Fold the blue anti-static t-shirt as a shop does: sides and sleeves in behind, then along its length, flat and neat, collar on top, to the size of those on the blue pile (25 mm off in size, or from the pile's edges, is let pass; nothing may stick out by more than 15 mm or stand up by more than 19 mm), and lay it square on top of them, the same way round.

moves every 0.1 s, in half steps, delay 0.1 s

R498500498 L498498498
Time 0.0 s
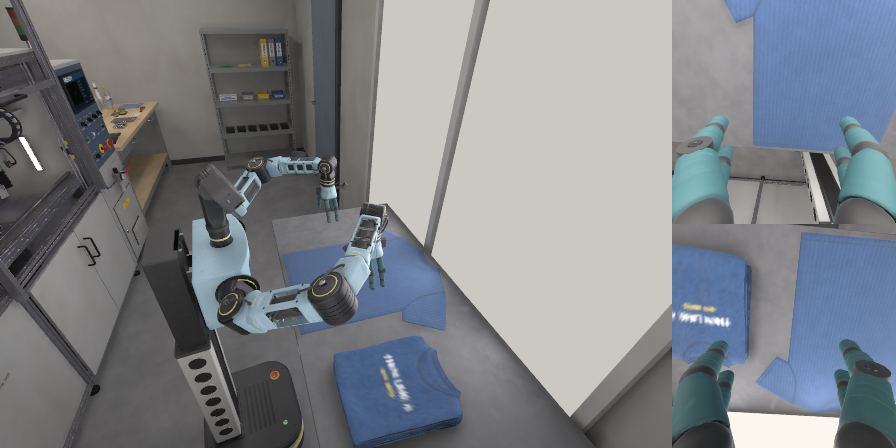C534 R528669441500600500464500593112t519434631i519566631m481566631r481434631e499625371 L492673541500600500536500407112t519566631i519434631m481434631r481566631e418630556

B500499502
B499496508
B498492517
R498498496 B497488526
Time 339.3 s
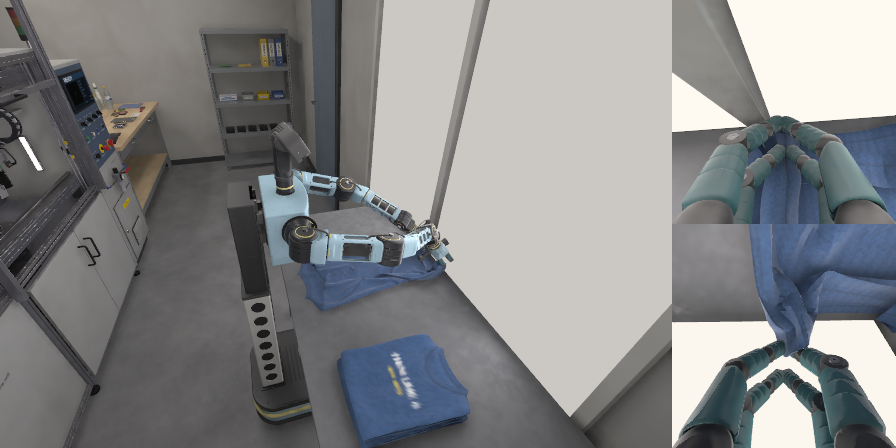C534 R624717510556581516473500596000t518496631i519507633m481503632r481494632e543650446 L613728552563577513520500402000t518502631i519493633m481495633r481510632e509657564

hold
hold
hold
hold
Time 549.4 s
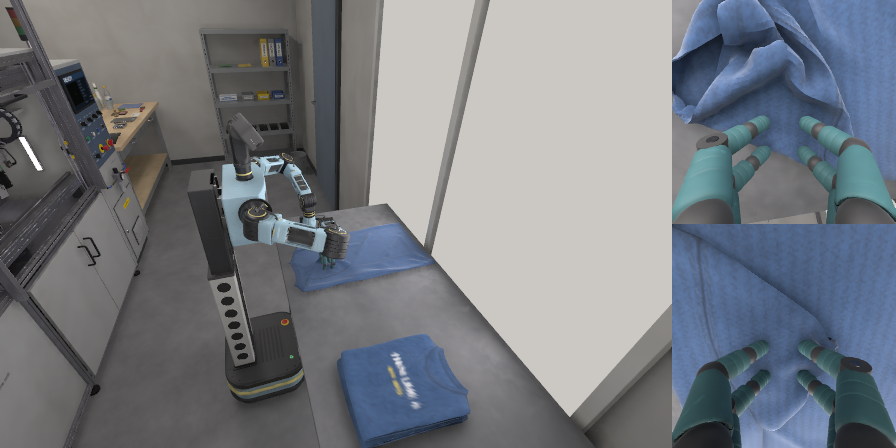C534 R491737527500600500473500596030t519477631i519523631m481522631r481477631e500652457 L467736579500600500502500400030t519523631i519477631m481477631r481523631e430658642

L493510520
L491502530
L492500532
L492500534t500499500i500499500
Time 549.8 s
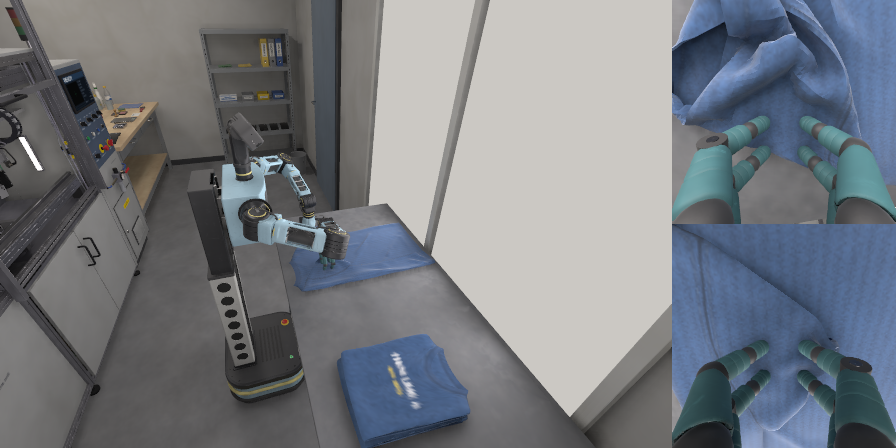C534 R491737527500600500473500596030t519477631i519523631m481523631r481477631e500653457 L466737583500600500502500400030t519524631i519478631m481477631r481523631e428658643

Ri500501499 L494500532
Rr500500499 L494500532502502500500e479488511
Rm500501501 L496500532502504500500e481484511
L498500534i500498500
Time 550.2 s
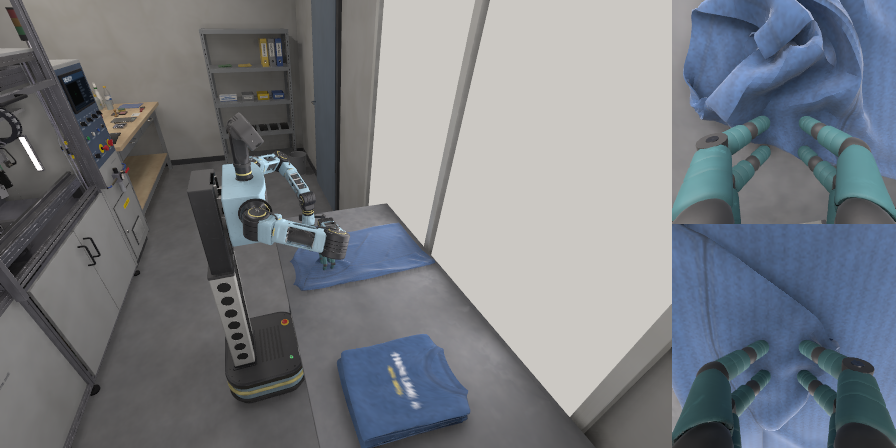C534 R491737527500600500473500596030t519477631i519523630m481523631r481477631e500653457 L465737588500600500501500400029t519523631i519478631m481477631r481524631e423657645

L500500534500506500500r500499499
Ri500500501r500500501 L500500534500506500500r500498499
Ri500499501 L502500534500506500500
Rm500502501 L504500534500506500500
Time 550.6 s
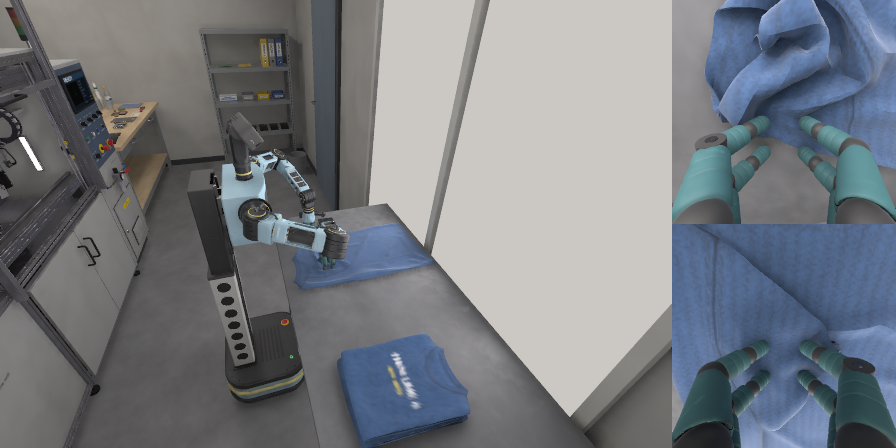C534 R491737527500600500473500596031t519477631i519524631m481523631r481477631e500652457 L465737594500600500498500400030t519523631i519477631m481477631r481523631e419654647

L506500534502506500500r500500501
Rt499500500 L506500534502506500500
L506500534502506500500
L506500534500506500500
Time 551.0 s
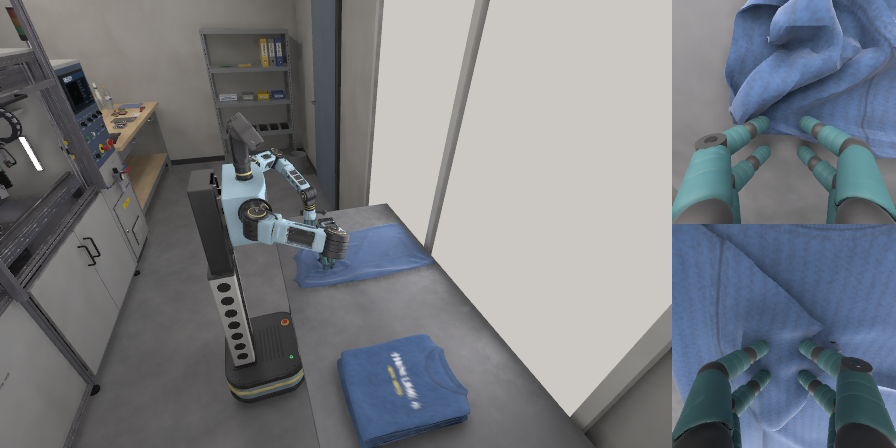C534 R491737527500600500473500596030t518477631i519523631m481523631r481477631e500652457 L466738600500600500494500400030t519524631i519477631m481477631r481523631e415653648

L506500536500506500500i500498501
L504500536500506500500
Rr500499500 L504500536502506500500
Rt501500501 L502500534t499499499i500496501
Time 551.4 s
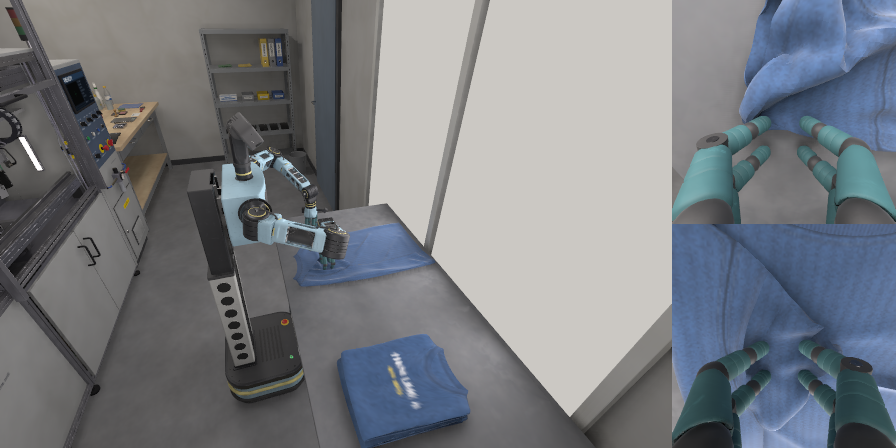C534 R491737527500600500473500596030t518477631i519523631m481524631r481477631e500652457 L468737607500600499490500401028t519524631i519479631m481477631r481523632e412652649

L502500534500504500500i500495501
Rr500499499 L502502534i500494501
Rt500499500 L502502534500502500500t500499500i500493502
Rm500499500 L502502536502502500500i500492502
